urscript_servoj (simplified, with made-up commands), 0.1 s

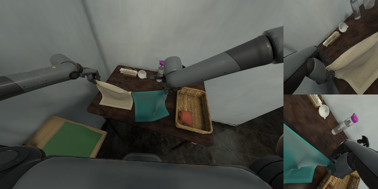R joints 117 58 -126 126 74 -55 90, 503 -130 895, -29 -17 -94, 96 -5 -29, 0, tips 16 42 122, 24 56 124, 6 57 124, -13 53 121. L joints 41 92 -54 116 79 -42 20, 563 337 894, -7 1 -100, -93 35 7, 0, tips 16 -42 121, 25 -58 124, 6 -59 123, -13 -55 121. Torso joints 609. Base. Head 3 53. Camera 125 4 1356, 60 3 -80, 5 -100 0
right: servoj([2.0355, 1.0119, -2.2038, 2.2030, 1.2950, -0.9564, 1.5701])
right: rq_move(255)
right: set_thumb([0.016, 0.042, 0.122])
right: set_index([0.024, 0.056, 0.124])
right: set_middle([0.006, 0.057, 0.124])
right: set_ring([-0.013, 0.053, 0.121])
left: servoj([0.7092, 1.6117, -0.9358, 2.0164, 1.3713, -0.7305, 0.3472])
left: rq_move(255)
left: set_thumb([0.016, -0.042, 0.121])
left: set_index([0.025, -0.058, 0.124])
left: set_middle([0.006, -0.059, 0.123])
left: set_ring([-0.013, -0.055, 0.121])
set_torso([0.609])
set_base([0.000, 0.000, 0.0000])
set_head([0.0490, 0.9208])

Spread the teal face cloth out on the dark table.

right: servoj([1.9040, 0.9327, -2.2036, 2.0766, 1.1309, -0.9442, 1.7027])
right: set_thumb([0.018, 0.049, 0.119])
right: set_index([0.024, 0.051, 0.122])
right: set_middle([0.006, 0.056, 0.123])
left: servoj([0.7151, 1.4332, -0.9792, 1.8562, 1.2136, -0.7150, 0.4257])
left: set_thumb([0.018, -0.048, 0.119])
left: set_index([0.024, -0.053, 0.122])
set_torso([0.610])
set_base([0.000, 0.000, 0.0001])
